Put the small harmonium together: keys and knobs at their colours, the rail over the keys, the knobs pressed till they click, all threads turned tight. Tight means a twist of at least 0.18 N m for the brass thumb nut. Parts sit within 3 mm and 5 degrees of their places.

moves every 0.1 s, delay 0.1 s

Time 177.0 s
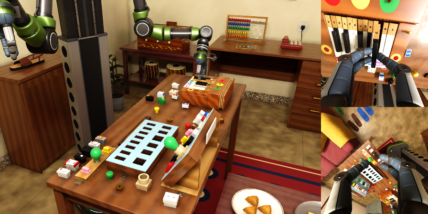C527 R386558465500600500447499585024t500479645i512520647m488520647e380566537 L558640628501600504459505409007t500512644i512488646m488488646e477575652

L500508498499502500500
Lt500492498i500508497m500508497
hold
hold
L500500501
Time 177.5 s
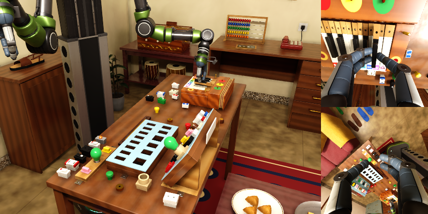C527 R385558465500600500447500585024t500479645i512520647m488520647e380566537 L558643626501600503456504410007t500512645i512488646m488488646e480575651

hold
hold
hold
L499504501
L499509501500498501500
L500512501
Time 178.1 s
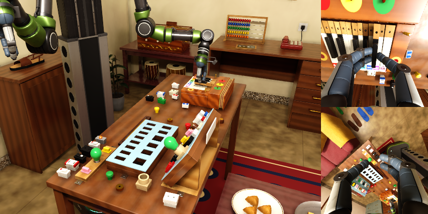C527 R385558465500600500447500585024t500479645i512520647m488520647e380566537 L558644626501600503457504410007t500512645i512488646m488488646e480575651

L500512501
L500511501
L499510501
hold
hold
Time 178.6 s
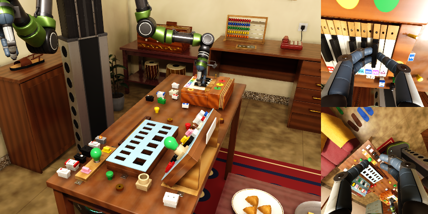C527 R386558465500600500447499585024t500479645i512520647m488520647e380566537 L558649626500600503458503409007t500512645i512488646m488489646e481575651

hold
hold
Lt500493497i500505498m500506498
Lt500498499i500502499m500502499
Lt500501500i500499500m500499500
Lt500502500i500498500m500498500
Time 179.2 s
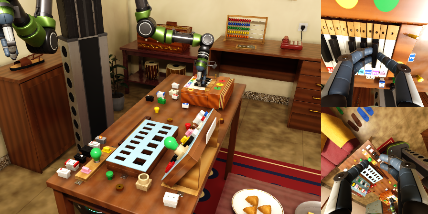C527 R385558465500600500447500585024t500479645i512520647m488520647e380566537 L558649626500600504458503409007t500513645i512488646m488489646e481575651

Lt500502500i500497500m500497500
hold
hold
Li500497501m500497501
L500499501
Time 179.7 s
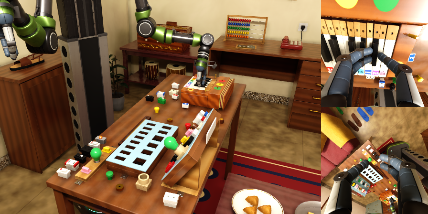C527 R385558465500600500447499585024t500479645i512520647m488520647e380566537 L558649626500600504458503409011t500515645i512487645m488487646e481575651

L500493501i500496501m500496501
L500487501
L500483501t500501500i500499500m500499500
L499482501i500501500
L499487501
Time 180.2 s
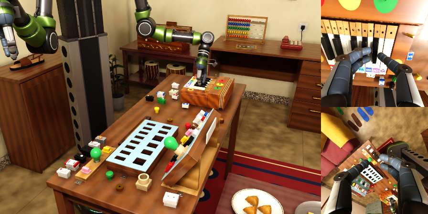C527 R386558465500600500447500585024t500479645i512520647m488520647e380566537 L558646626500600503458503409015t500516645i512484646m488484646e481575651

hold
L500497501
hold
Li500499500
hold
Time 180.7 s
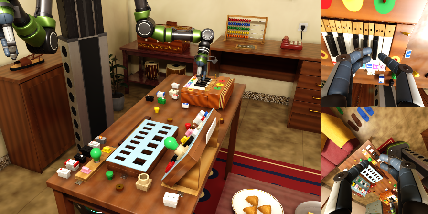C527 R386558465500600500447499585024t500479645i512520647m488520647e380566537 L558643626500600503458503409015t500516646i512485646m488484646e480575651

hold
L498490499500501500500t500509500i500491500m500492500
L494483496500503500500t500513500i500487500m500487500
L482484487499510500500t500512500
L469493477499518500500
L459503468499524501500
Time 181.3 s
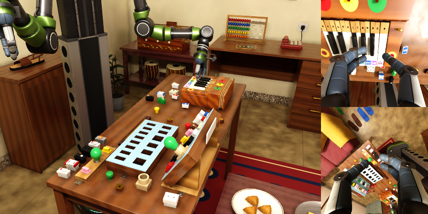C527 R386558465500600500447500585024t500479645i512520647m488520647e380566537 L555638623501600503452503412038t500528646i512473646m488473646e478575651

L454509464500526501500
L453513462499527501500
L453514462499528501500
L452515463499528501500
L452516463499528501500
